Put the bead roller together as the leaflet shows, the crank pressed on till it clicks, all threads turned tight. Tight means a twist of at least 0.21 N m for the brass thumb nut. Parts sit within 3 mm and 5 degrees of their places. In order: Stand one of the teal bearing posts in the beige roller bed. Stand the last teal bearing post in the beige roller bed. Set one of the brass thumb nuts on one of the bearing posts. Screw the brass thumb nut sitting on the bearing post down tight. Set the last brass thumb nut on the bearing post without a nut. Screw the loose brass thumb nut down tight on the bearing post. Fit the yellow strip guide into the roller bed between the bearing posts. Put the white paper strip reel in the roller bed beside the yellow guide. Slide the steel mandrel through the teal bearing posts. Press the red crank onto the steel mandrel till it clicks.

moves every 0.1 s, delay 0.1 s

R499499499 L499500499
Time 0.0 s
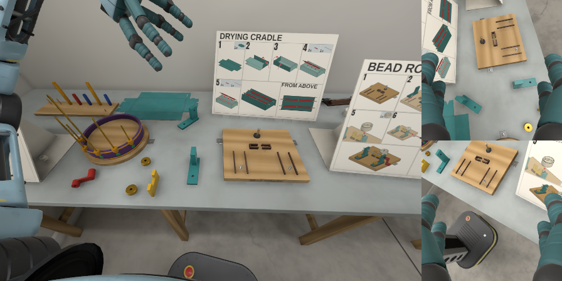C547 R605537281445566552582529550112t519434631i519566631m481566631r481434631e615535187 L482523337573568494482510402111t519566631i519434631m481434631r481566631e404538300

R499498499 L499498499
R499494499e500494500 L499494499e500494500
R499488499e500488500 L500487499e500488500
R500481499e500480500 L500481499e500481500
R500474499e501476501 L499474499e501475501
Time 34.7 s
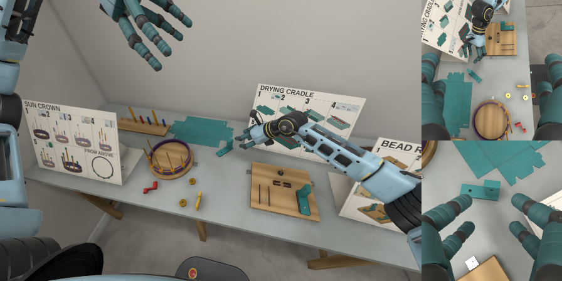C547 R533618366454575548573501568042t519471631i519529631m481529631r481471631e598575276 L482522337573568494482510402111t519566631i519434631m481434631r481566631e404538300

R470508528505508503500
R482514517504506501500
R492514507
hold
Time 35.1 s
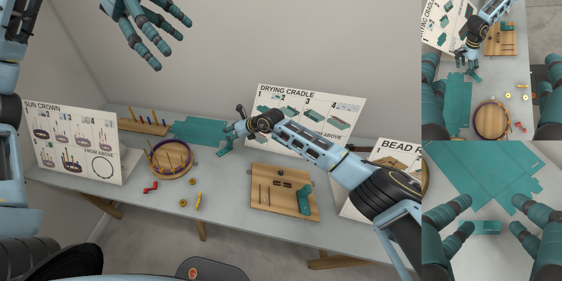C547 R523621375456572555579501562042t519471631i519529631m481529631r481471631e589577281 L482523337573568494482510402111t519566631i519434631m481434631r481566631e404538300

hold
hold
R501500499
hold
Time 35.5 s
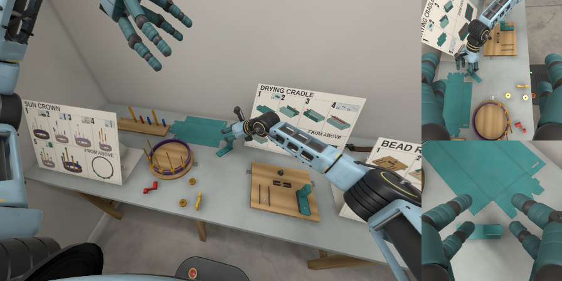C547 R523622376457571556579500561042t519471631i519529631m481529631r481471631e588577281 L482522337573568494482510402111t519566631i519434631m481434631r481566631e404538300

R501502499
R502507499
R502512498
R502515498500501501500
R501516498
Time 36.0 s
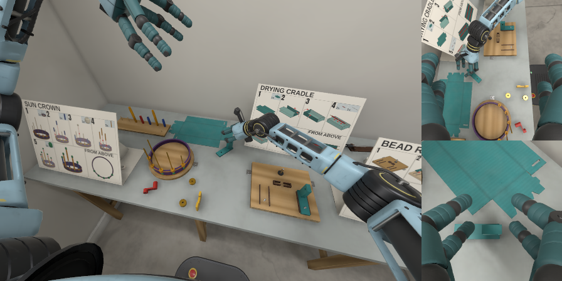C547 R523624376457571556579500561042t519471631i519529631m481529631r481471631e588578280 L482522337573568494482510402111t519566631i519434631m481434631r481566631e404538300

R501517498
R501515499
R500512499
R500508499
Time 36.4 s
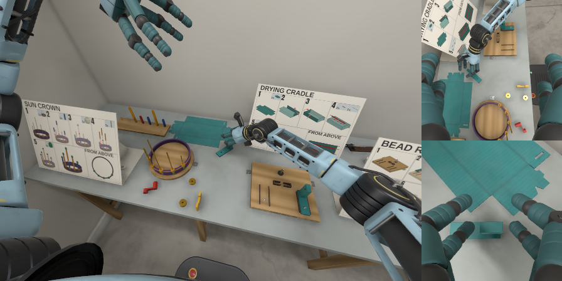C547 R523630376457571556580500560042t519471631i519529631m481529631r481471631e587581280 L482522337573568494482510402111t519566631i519434631m481434631r481566631e404538300

hold
hold
hold
R501499498
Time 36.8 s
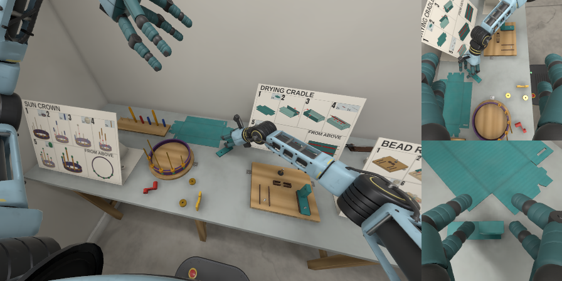C547 R523632376457571556580500560042t519471631i519529631m481529631r481471631e586581280 L482522337573568494482510402111t519566631i519434631m481434631r481566631e404538300

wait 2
Rm500492500r500508500
Rm500493502r500507502
Rr500507502
Rm500493501r500508501
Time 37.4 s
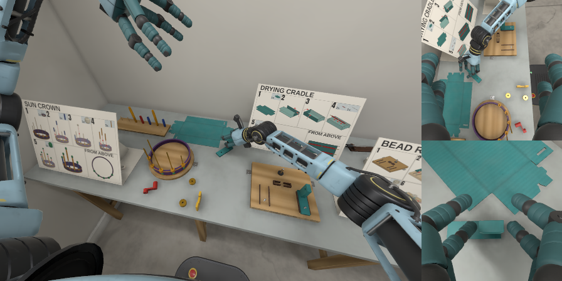C547 R523632376457571556580500560042t519471631i519529631m481524632r481476632e587581280 L482522337573568493482510402111t519566631i519434631m481434631r481566631e404538300

Rm500491500r500510500
Rm500490499r500511499
Rm500489499r500511498
Rm500488498
hold
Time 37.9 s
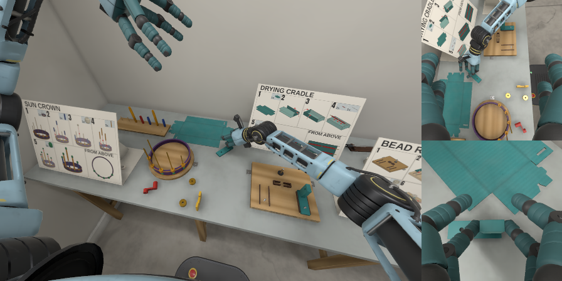C547 R523632376457571556580500560042t519471631i519529631m481521634r481479634e587581280 L482522337573568494482510402111t519566631i519434631m481434631r481566631e404538300

Rr500511497
hold
hold
R500499499
R500498499
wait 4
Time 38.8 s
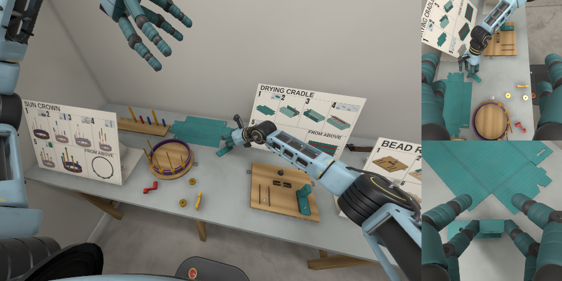C547 R523631376457571556580500560042t519471631i519529631m481521634r481479634e587581280 L482522337573568493482510402111t519566631i519434631m481434631r481566631e404538300

R502498498
hold
hold
hold
hold
Rm500485496r500514496
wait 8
R500498498
hold
hold
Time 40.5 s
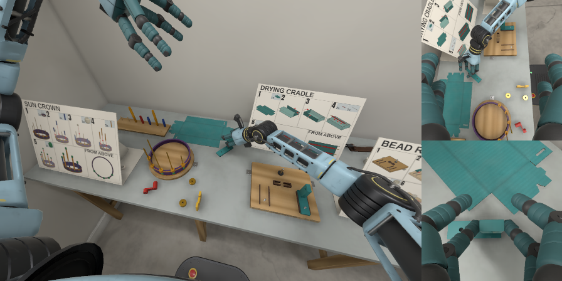C547 R523631375457571556580500560042t519471631i519529631m481521634r481479634e587581280 L482522337573568493482510402111t519566631i519434631m481434631r481566631e404538300

hold
Rm500494497r500506497
Rm500485495r500514496
hold
Rm500485496
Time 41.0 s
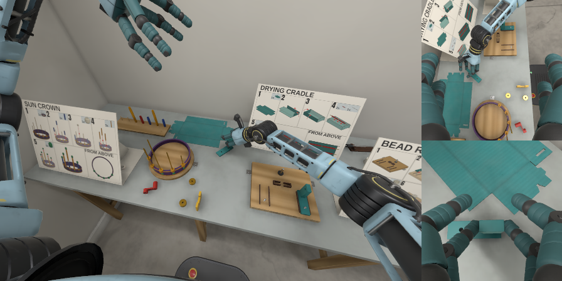C547 R523631375457571556580500560042t519471631i519529631m481520634r481479634e587581280 L482522337573568493482510402111t519566631i519434631m481434631r481566631e404538300

hold
hold
Rr500515496
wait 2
R501488498
R503477495500499500500
R510472482500495500500
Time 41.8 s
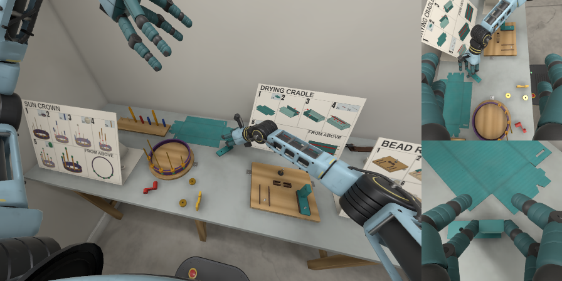C547 R524628375457571556580500560042t519471631i519529631m481520634r481479634e588580279 L482523337573568493482510402111t519566631i519434631m481434631r481566631e404538300

R518473467500490500500
R526478453500485500500
R530482445500481500500
R532486441500478500500
